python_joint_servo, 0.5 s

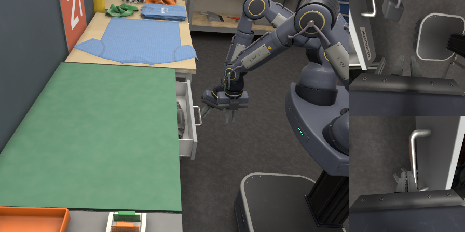R joints 0 64 -16 108 10 -17 -108, 492 -228 649, 39 0 -92, 92 0 39, 3. L joints -37 61 -9 92 -9 43 -50, 414 -46 772, -11 0 -99, -99 1 11, 16. Torso joints 475. Base. Camera 677 822 1443, -4 -79 -61, -100 -1 7
right.servo_j([0.004, 1.120, -0.274, 1.878, 0.174, -0.289, -1.889])
right.gripper.move(0.003)
left.servo_j([-0.639, 1.068, -0.149, 1.614, -0.156, 0.744, -0.880])
left.gripper.move(0.016)
torso.move(0.475)
base.move(0.000, 0.000, 0.000)

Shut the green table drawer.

right.servo_j([0.038, 1.148, -0.235, 1.790, 0.179, -0.327, -1.919])
right.gripper.move(0.007)
left.servo_j([-0.640, 1.067, -0.149, 1.615, -0.156, 0.745, -0.879])
